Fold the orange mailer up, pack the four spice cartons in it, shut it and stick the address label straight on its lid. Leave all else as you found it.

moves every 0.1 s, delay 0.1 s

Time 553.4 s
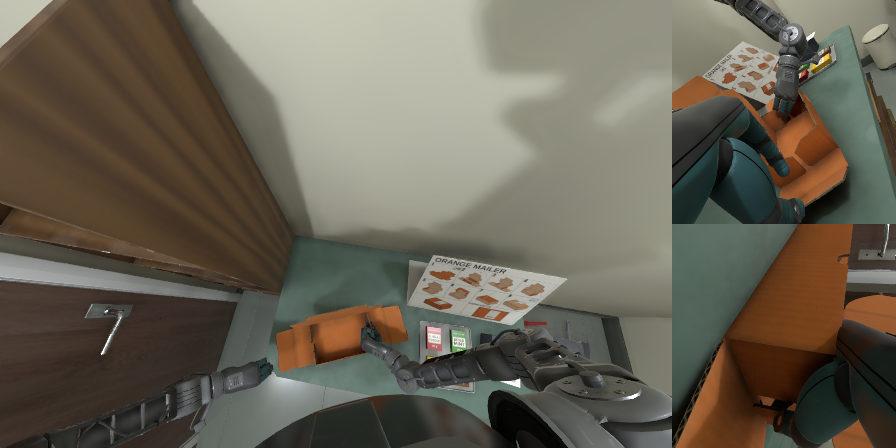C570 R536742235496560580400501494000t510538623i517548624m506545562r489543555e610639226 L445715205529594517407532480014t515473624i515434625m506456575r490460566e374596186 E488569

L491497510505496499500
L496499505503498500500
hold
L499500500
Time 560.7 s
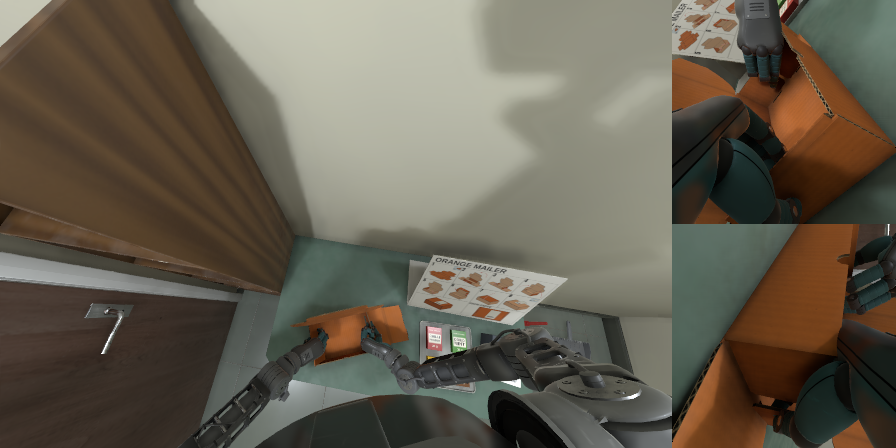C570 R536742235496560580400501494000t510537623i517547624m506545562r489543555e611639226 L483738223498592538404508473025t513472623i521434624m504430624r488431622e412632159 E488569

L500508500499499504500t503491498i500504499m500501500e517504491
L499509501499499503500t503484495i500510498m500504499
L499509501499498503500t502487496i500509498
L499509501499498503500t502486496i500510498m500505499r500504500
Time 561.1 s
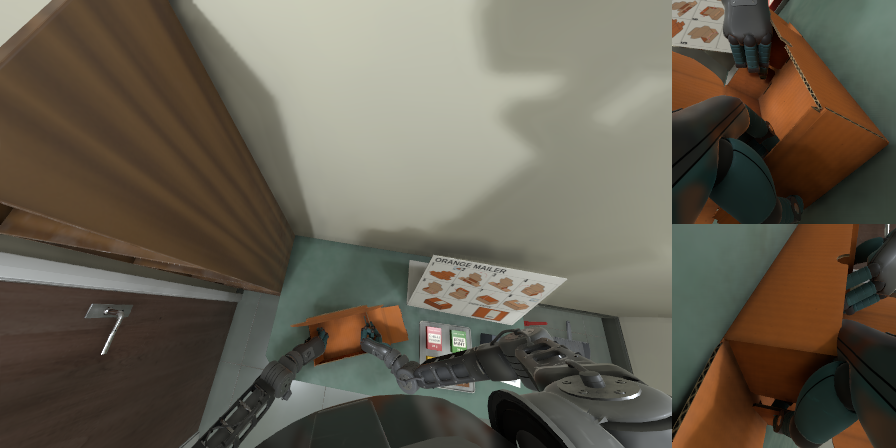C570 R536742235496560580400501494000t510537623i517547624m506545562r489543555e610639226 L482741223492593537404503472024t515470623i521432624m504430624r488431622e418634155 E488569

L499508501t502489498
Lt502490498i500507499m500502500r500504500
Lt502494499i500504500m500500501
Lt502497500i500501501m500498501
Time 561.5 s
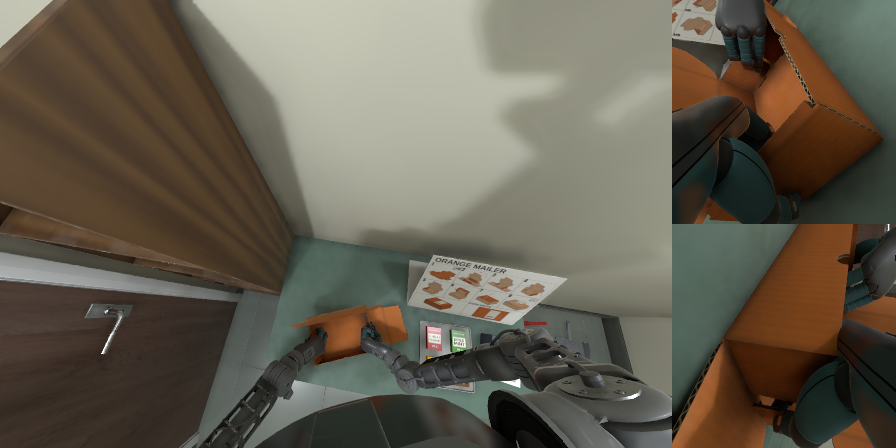C570 R536742235496560580400501494000t510537623i517547624m506545562r489543555e610639226 L482743224489593536405500470018t514468622i521436624m504434623r488435622e421634154 E488569

Lt502495499i500503500m500499500r500502499
Lt504481494i500512497m500504499r500504499
L498502500t505466484i499521492m500510497r500506498
L498502500t506465483i499522492
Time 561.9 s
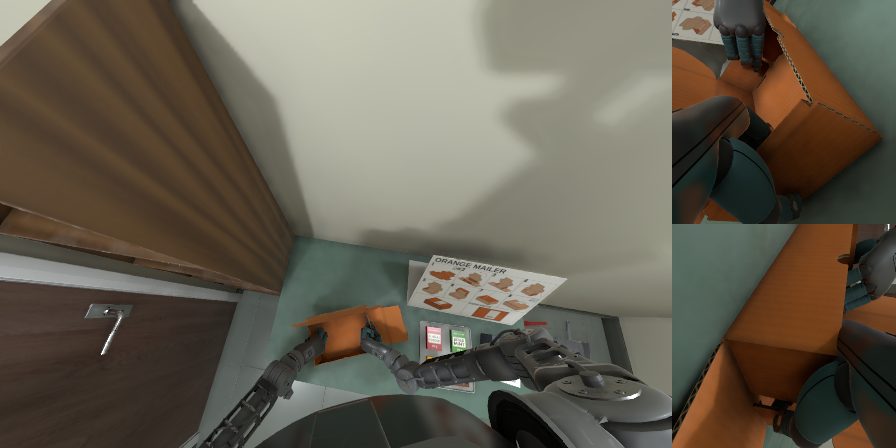C570 R536742235496560580400501494000t510537623i517547624m506545562r489543555e610639226 L482743224489593536405500470019t515468623i521435625m504434624r488436622e421634154 E488569

L499501500500501499500t506465481i499524490m500511496r500507498
L499500500t507466482i499524490m501512496r501507498
Lt507466482i500524490
L499500501i503524490r501507498
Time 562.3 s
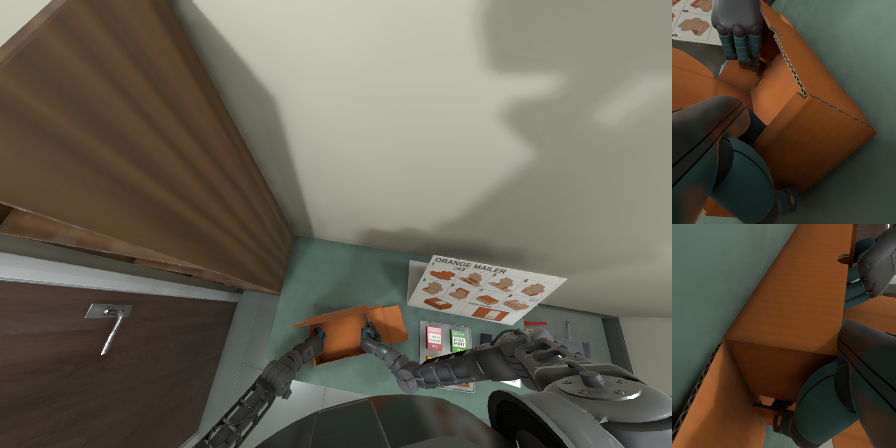C570 R536742235496560580400501494000t510537623i517547624m506545562r489543555e610639226 L481743223490593536404500471011t514463621i517438624m504437624r487437621e420634155 E488569

L498500500501499499500
L499501498504500499500
L499502498508500500500
L499502498510500501500
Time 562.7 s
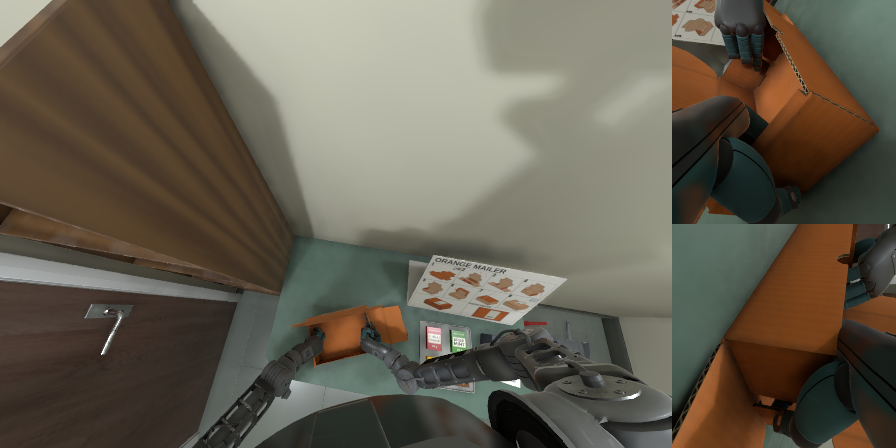C570 R536742235496560580400501494000t510537623i517547624m506545562r489543555e610639226 L481743224490592538404502471010t516463622i523439624m505438624r488437622e419634156 E488569

L499502498510500501500
L499502499507500501500t504467482m499511495r500508497
hold
hold
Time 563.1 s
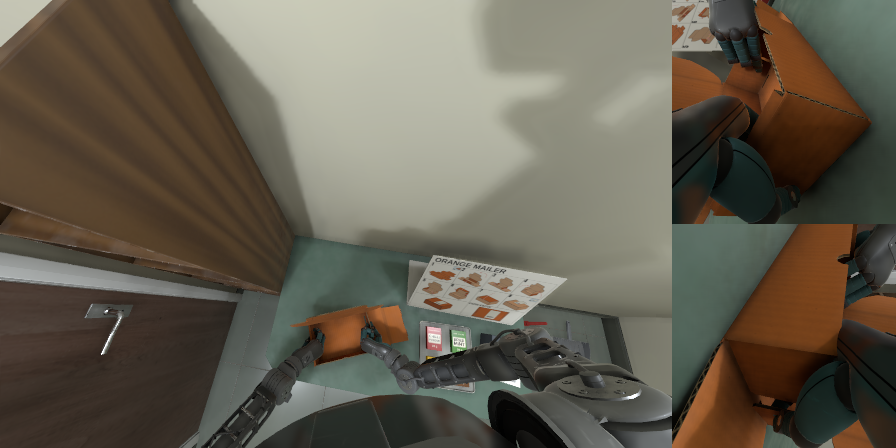C570 R536742235496560580400501494000t510537623i517547624m506545562r489543555e610639226 L481743224489586550404504472009t517462621i523439624m505438624r488437622e421634153 E488569

L499501500508502499500t504470485i497520491m501510495
L499500500516503499500t502477490i497516494m501508496r501507498
L499500501519504499500t501483493i497513495m500506497r501506498
L499499502519504498500t500487495i497511496m500505497r501505498
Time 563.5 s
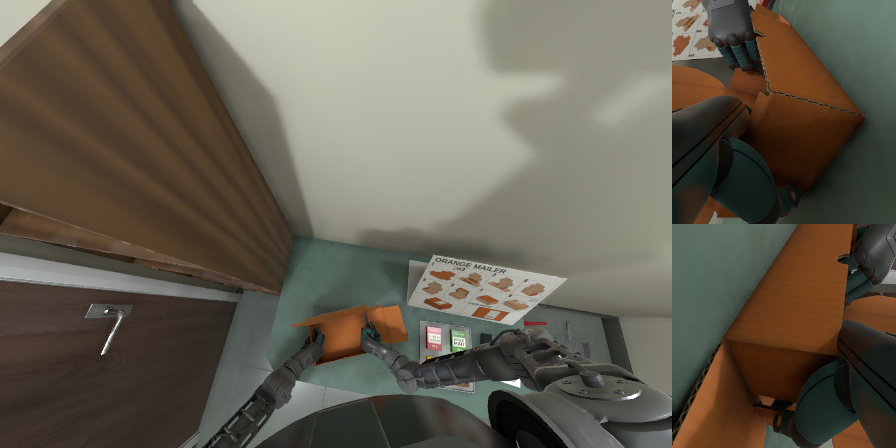C570 R536742235496560580400501494000t510537623i517547624m506545562r489543555e610639226 L481743224491580559403508475009t517462622i523439624m504438624r487438622e421634154 E488569

L499498503520504498500t500489497i498510497m500504498
L499499503519504500500t498489497i499508498m500503499r500503499
L498503501514503501500t495488496i500505498m500500501r500501500
L497507499t498485495
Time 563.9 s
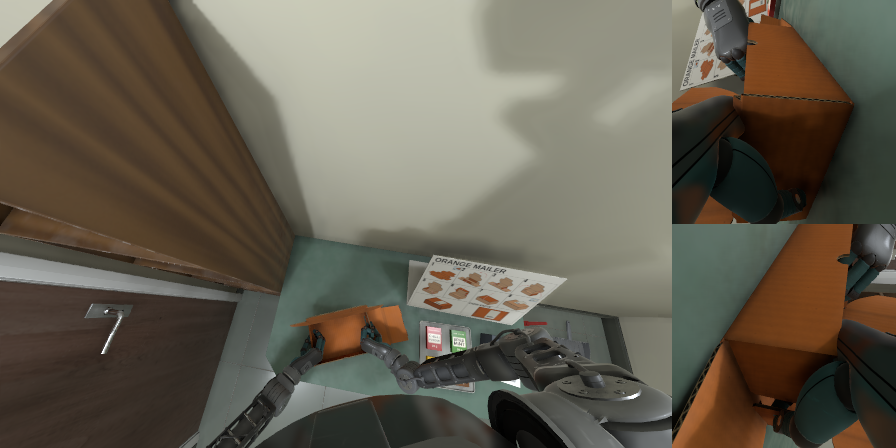C570 R536742235496560580400501494000t510537623i517547624m506545562r489543555e610639226 L481741225496564577403515482012t519468624i520442624m504441623r488441620e422636156 E488569

L497510499506502501500t498486495i500503499
L497511499m500499500
L497512499t498487496
L497513499
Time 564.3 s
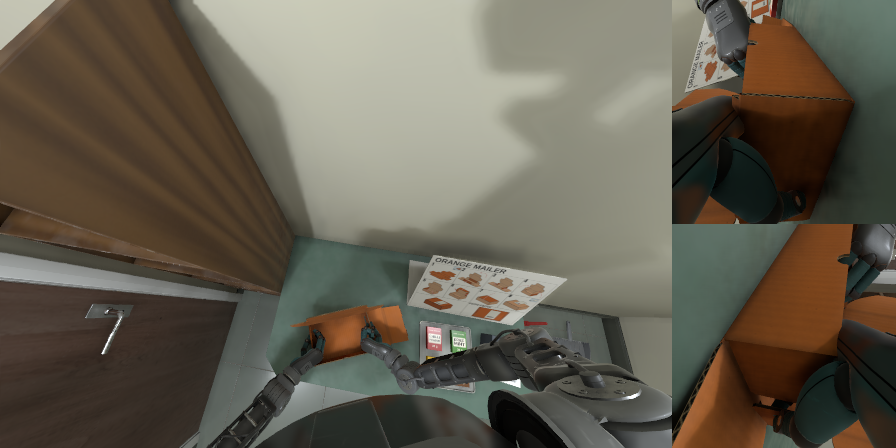C570 R536742235496560580400501494000t510537623i517547624m506545562r489543555e610639226 L482741225496564577403516482013t518468624i521442624m504440624r488441621e422636156 E488569

L497513499i500502499
Lt499487496
hold
hold
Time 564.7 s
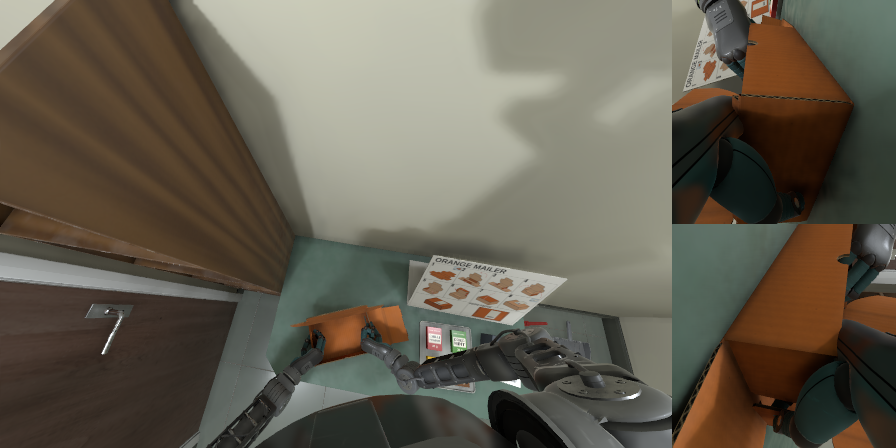C570 R536742235496560580400501494000t510537623i517547624m506545562r489543555e610639226 L482742225497565576403516482013t517468624i521443623m504439624r488441621e422636156 E488569

hold
hold
hold
hold
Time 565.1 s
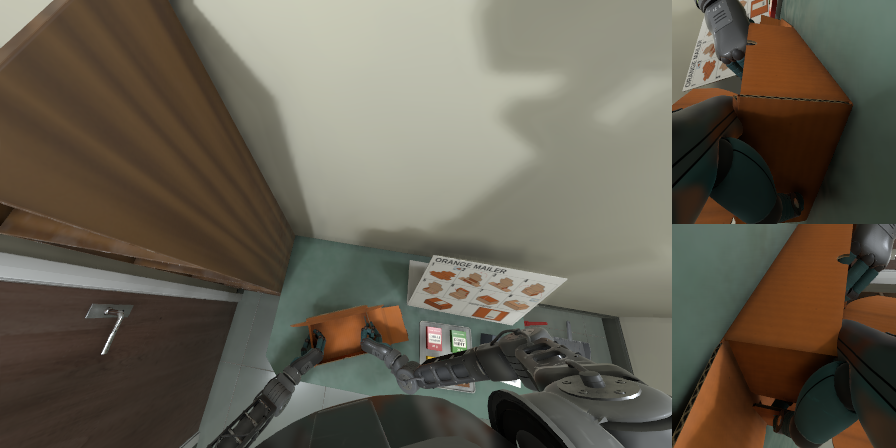C570 R536742235496560580400501494000t510537623i517547624m506545562r489543555e610639226 L482742225496565576403516482013t516468623i521443623m504439624r488441621e422636156 E488569

hold
hold
hold
hold
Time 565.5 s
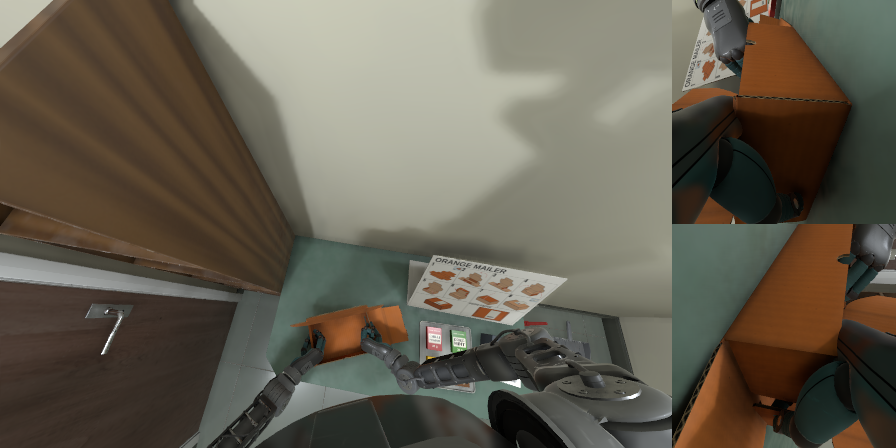C570 R536742235496560580400501494000t510537623i517547624m506545562r489543555e610639226 L482742225496565576403515482013t516468623i521443623m504439624r488441621e423636156 E488569

Lt500488497
L496508500508502502500t500494499i500501500
L496505500507501503500t500501500i500499500
L496503500t500503500i500498500m500497500r500497500
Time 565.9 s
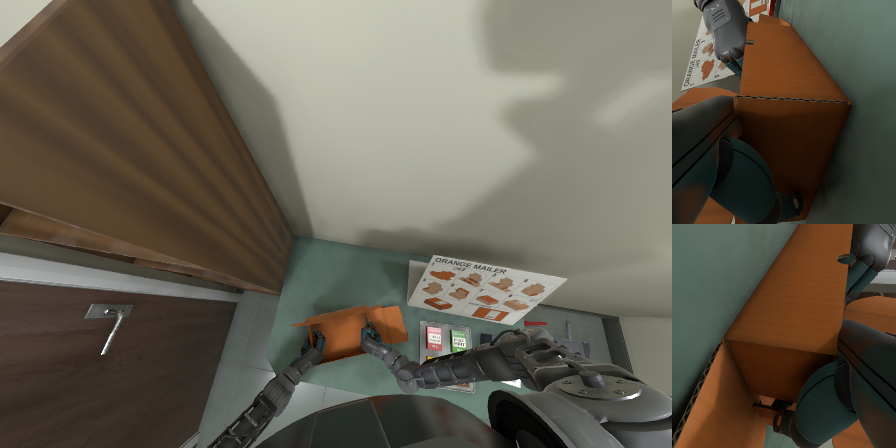C570 R536742235496560580400501494000t510537623i517547624m506545562r489543555e610639226 L481742225495565576403515481013t516468624i521442624m504439624r488441621e423636156 E488569

L496500500505500502500t500503500i500497500
L497501500499498502500m500497500r500497500
L499502500492497501500
L500501500488497501500
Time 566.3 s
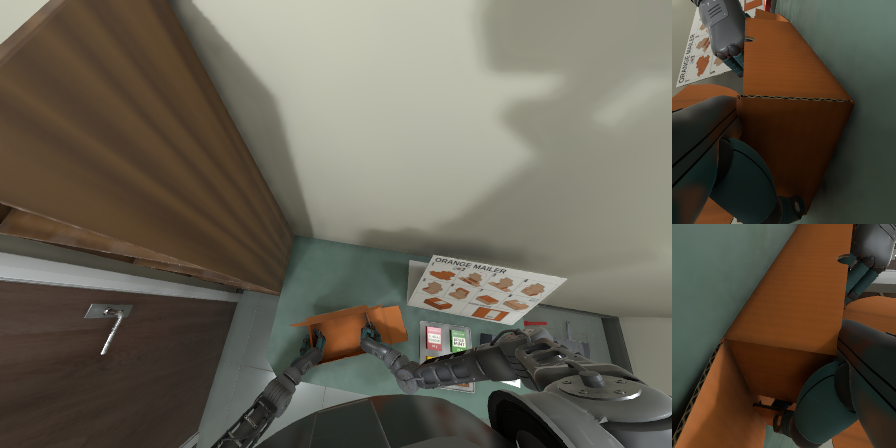C570 R536742235496560580400501494000t510537623i517548624m506545562r489543555e610639226 L481741225492567574403512478020t516471624i521438624m504436624r488438621e423635154 E488569

L500500500486497501500i500502499
L501500500485498501500
L501501500485498500500
L500501500484498500500
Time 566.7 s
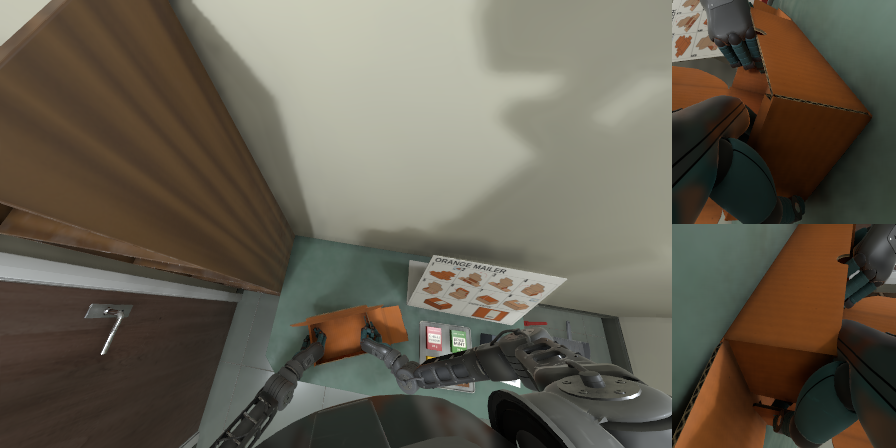C570 R536742235496560580400501494000t510537623i517548624m506545562r489543555e610639226 L481742225488581557404505473020t516472624i521438623m504435624r488437621e423634152 E488569

L500501500484498500500
L500500501484498501500i500502500
L500501501485498501500e508503500
L500501500491499500500
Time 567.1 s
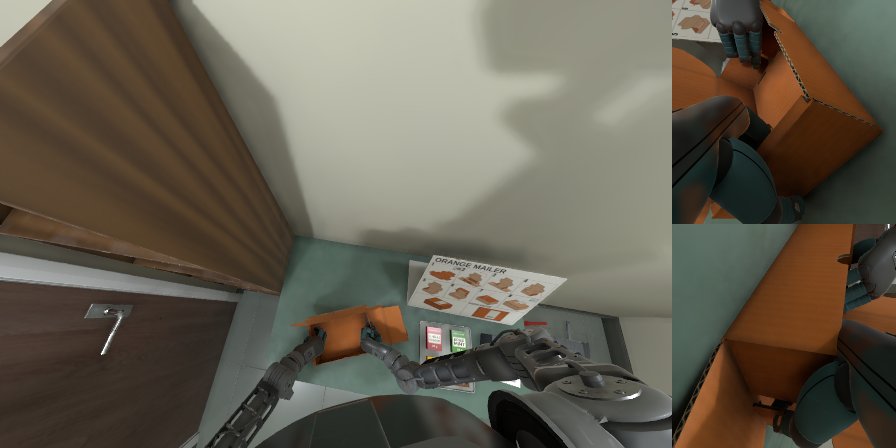C570 R536742235496560580400501494000t510537623i517548624m506545562r489543555e610639226 L481743224486592537405498469020t516472624i521439624m504435624r488437621e424634152 E488569

hold
L499500499499500500500
Lt499497501i500495502m500502502r500503501
hold
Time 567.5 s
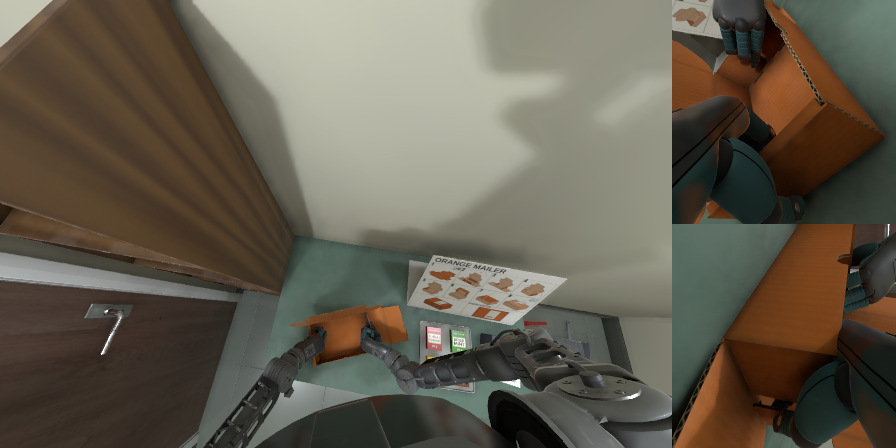C570 R536742235496560580400501494000t510537623i517548624m506545562r489543555e610639226 L481743224486594531405496469020t516471624i521439624m504435624r488437621e425635152 E488569

Lt499496500i500496501m500503501r500501500
L498501500t500495500m500505500r500499500
Lt500495500m500505500
Lt500493498i500505499m500502499r500501500
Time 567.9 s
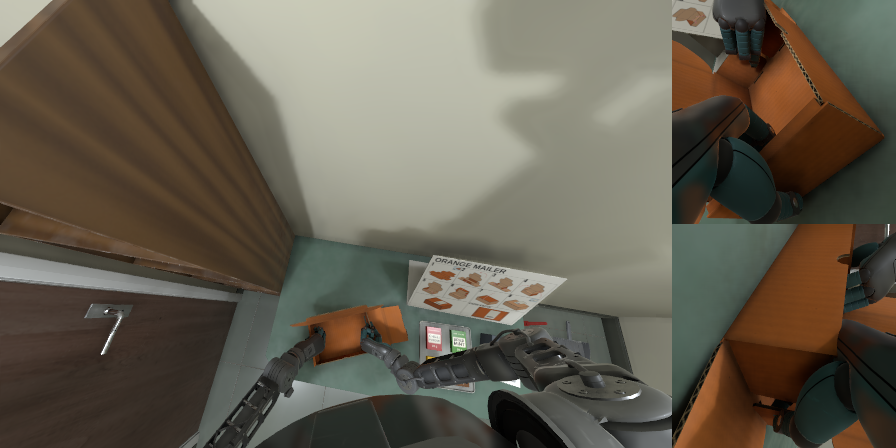C570 R536742235496560580400501494000t510537623i517547624m506545562r489543555e610639226 L481743224486594531405496469016t515467625i521434625m504439626r488438622e425635152 E488569

Lt502476490i499514496m500506496r500504499
Lt505463479i499522491m500511494r500506498
Lt506462477i499520491m501512494r500507498
Lt506463478i500518492m501513494r501507498
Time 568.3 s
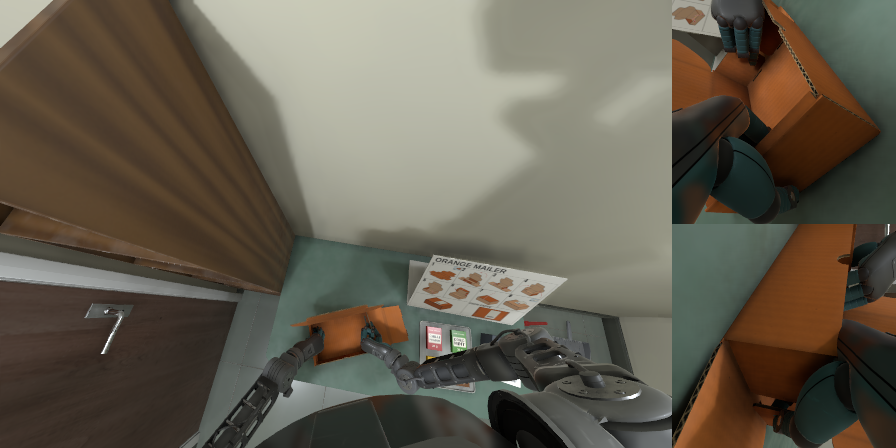C570 R536742235496560580400501494000t510537623i517547624m506545562r489543555e610639226 L480743224486594531405496469004t515461623i520443623m504441624r487440621e424635152 E488569

hold
L502499500
hold
Li496516492
L502499499500500499500
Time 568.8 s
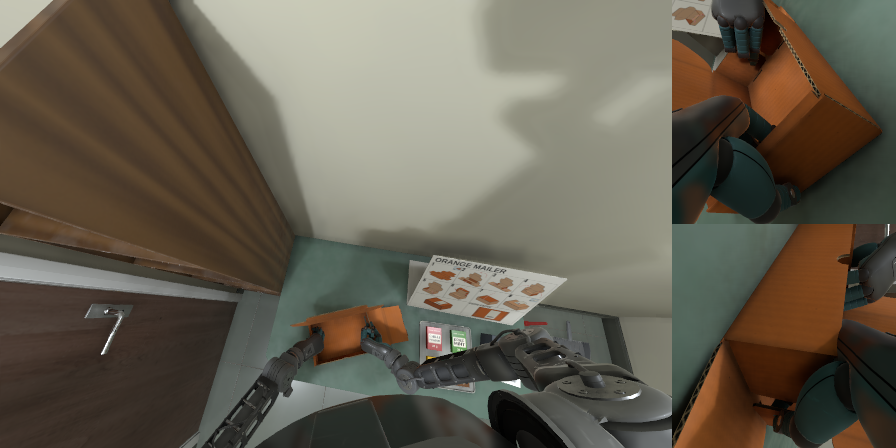C570 R536742235496560580400501494000t510537623i517547624m506545562r489543555e610639226 L480743224486594531405496469004t516462623i524444623m504442624r488441621e424635152 E488569

L502499500502501496500
L501499499503502493500
L502498500503503491500
L501498499502503490500i497517492r500507497
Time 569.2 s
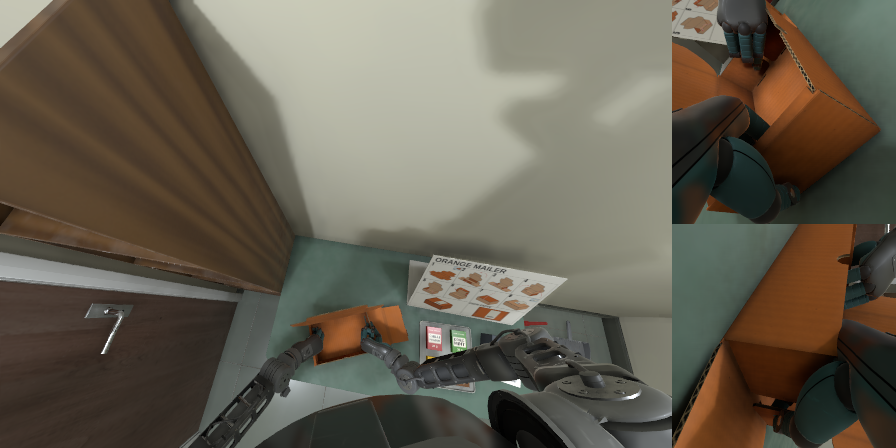C570 R536742235496560580400501494000t510537623i517547624m506545562r489543555e610639226 L480743224492594534404503472004t516461623i523444623m504442624r488441622e418634157 E488569

L502498500503503490500
L500499499502502491500
L499499499501501494500
hold
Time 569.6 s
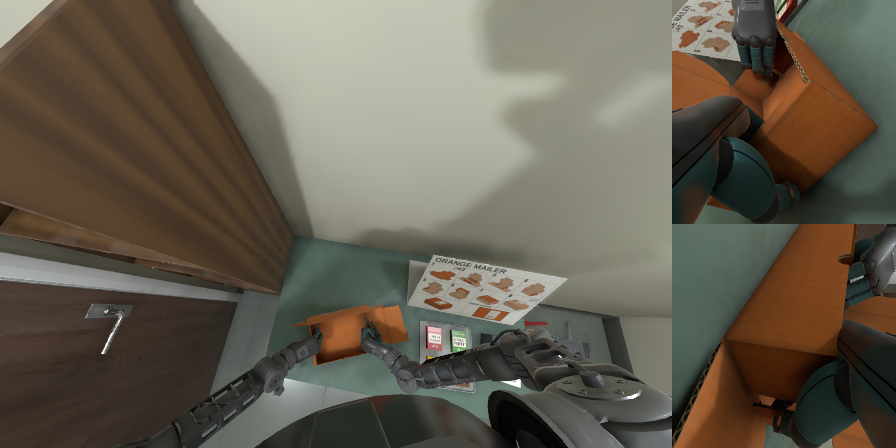C570 R536742235496560580400501494000t510537623i517547624m506545562r489543555e610639226 L480743224505593537404515476003t516460622i523443624m504441625r487440622e405633172 E488569

Lt505465479i497519490r501509496
hold
L501499499502500500500t505467481i497518491m500512494
L501500499508499502500t504474487i498513494m500510495r501508497e506502489
L501500499515499504500t504479491i501510496m501508496r501507497
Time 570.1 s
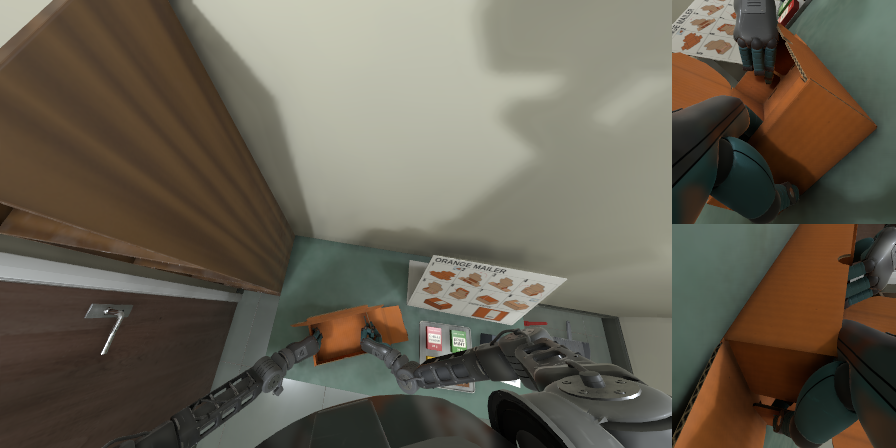C570 R536742235496560580400501494000t510537623i517547624m506545562r489543555e610639226 L480743224506593537404515476003t515460622i519443623m504441625r488440622e404633174 E488569

L500500500519499504500t504483493i503507497m501507497r501506497
L500500500520499504500t503485495m501506497
L500501501520499504500t501487495i500506498r500505498
L500500501520499504500t501488496i500505498m500505497
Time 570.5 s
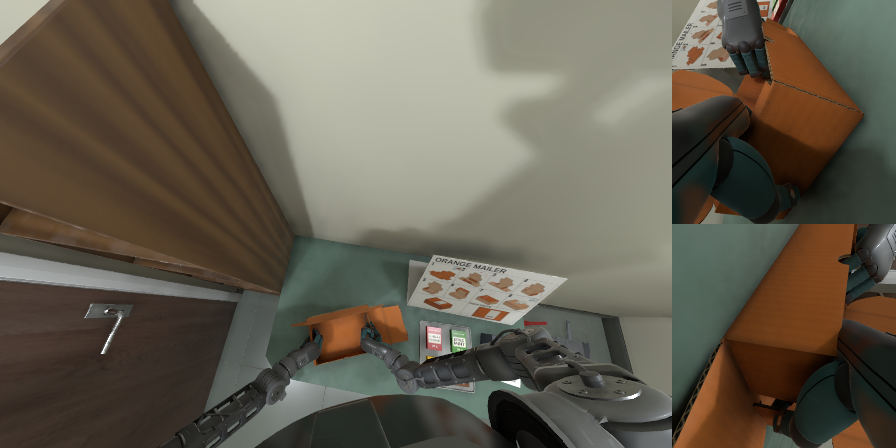C570 R536742235496560580400501494000t510537623i517547624m506545562r489543555e610639226 L480743224500582558403515479005t516461623i521443623m504441625r488439622e409634168 E488569

L500499502521500503500t500489496i500504499r500504498
L500499501520501502500t497488496i499503499m500503499
L499503500513502502500i499501500r500502499
L499507498507501502500t497485495i500501500r499500500
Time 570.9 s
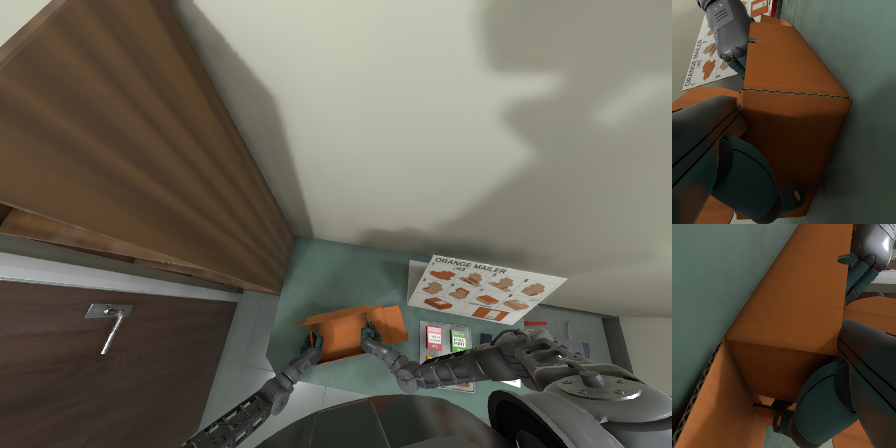C570 R536742235496560580400501494000t510537623i517547624m506545562r489543555e610639226 L480741225497564577403516483007t520465624i521444623m504443624r488441621e415636165 E488569

L499509498
L499511498
L499512498r501501500
L499513498t498485495
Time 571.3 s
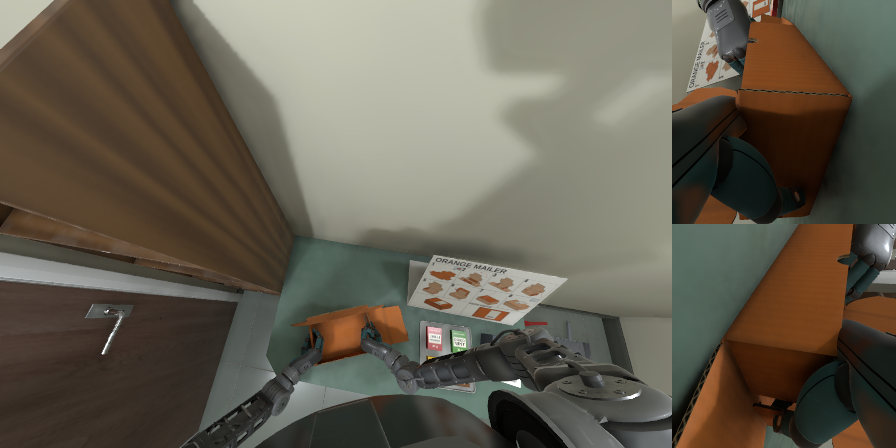C570 R536742235496560580400501494000t510537623i517547624m506545562r489543555e610639226 L481741225497563577403516483007t519465624i521444623m505443624r487440621e415637165 E488569

L499513498
hold
hold
L500507499508499505500m500501499
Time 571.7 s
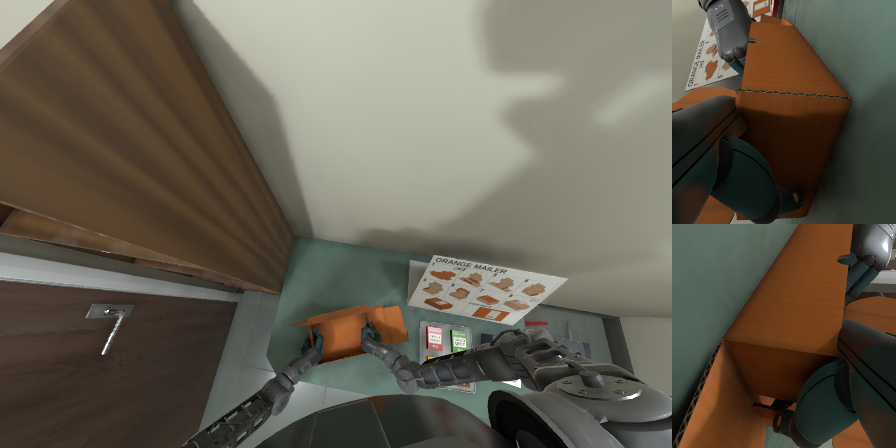C570 R536742235496560580400501494000t510537623i517547624m506545562r489543555e611639226 L481741225497565576403517482007t517465624i521444623m505443624r488441621e415637165 E488569

L501502499508497506500
L502501499508498505500t499486495
Lt499486495i500503499m500504499
hold
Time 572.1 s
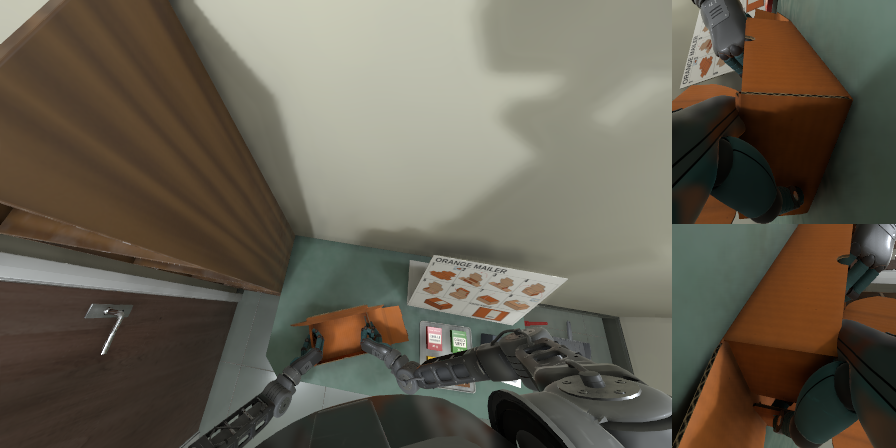C570 R536742235496560580400501494000t510537623i517547624m506545562r489543555e611639226 L480741225493564577403513480007t518464624i521443624m504442624r488440621e416636163 E488569

hold
L501508499506502500500t497486495
L500511499506504499500t497487496i500502500
L499513499t498487496i500501500m500502499
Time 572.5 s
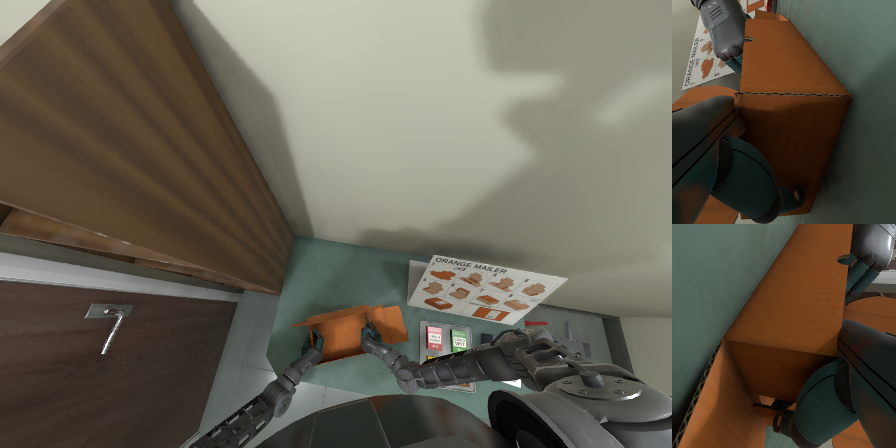C570 R536742235496560580400501494000t510537623i517547624m506545562r489543555e611639226 L481741225494562578403514481007t518465624i521444623m504443625r488440621e417637164 E488569

L498514499505501502500
L498514500506500503500t499486496i500499500
L499515500507500504500t500487496
L499515500507500504500
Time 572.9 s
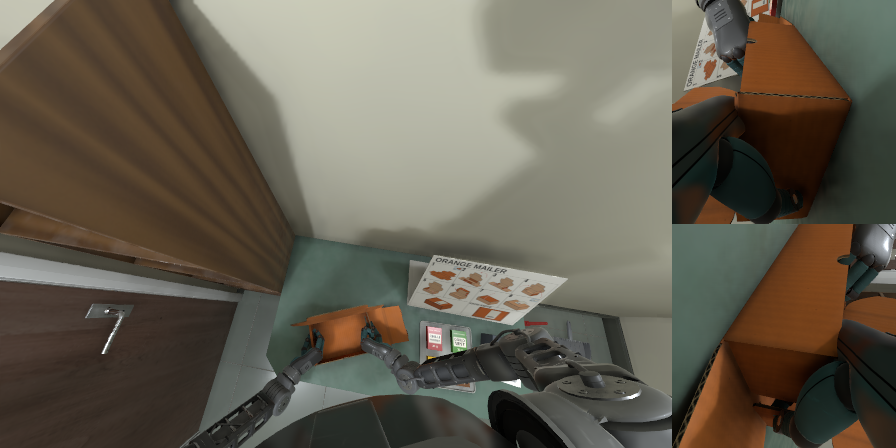C570 R536742235496560580400501494000t510537623i517547624m506545562r489543555e610639226 L481742225496564576403516482007t516466624i521444624m504443624r488441621e416637165 E488569

hold
hold
hold
Lt503477491i499506497m500504498r500501500
Lt505463482i499514494m500509496r500503499
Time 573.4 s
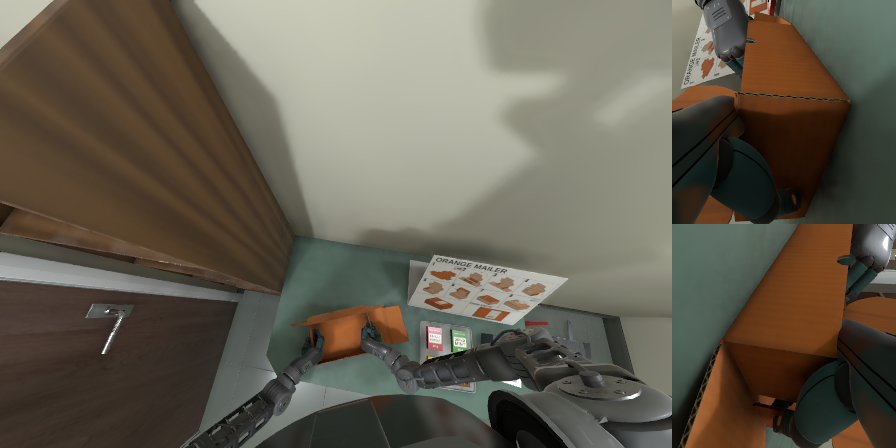C570 R536742235496560580400501494000t510537623i517547624m506545562r489543555e611639226 L481742225495566575403515481007t515466624i521444624m504443624r488441621e416637164 E488569

Lt507457474i499518491m500511494r500505498
hold
hold
L498513500t507458475
hold
